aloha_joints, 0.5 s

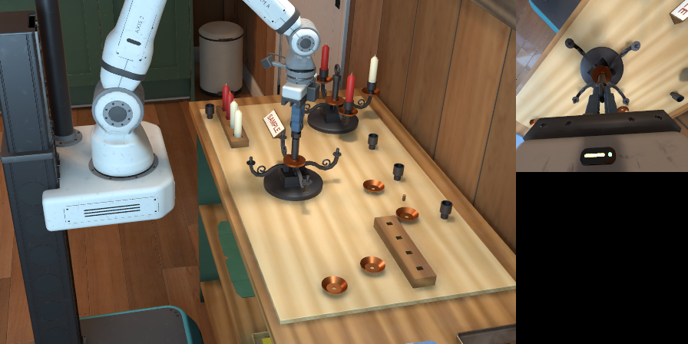R joints 7 13 121 0 46 -149, 476 -49 184, 0 1 -100, 62 79 0, 8. Torso joints 489. Base. Camera -6 -1535 998, 22 83 -52, 97 -24 3
[0.120, 0.230, 2.115, 0.007, 0.799, -2.603, 0.07, 0.489, 0.000, 0.000, 0.000]

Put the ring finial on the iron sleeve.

[0.118, 0.229, 2.120, 0.007, 0.794, -2.277, 0.00, 0.489, 0.000, 0.000, 0.000]
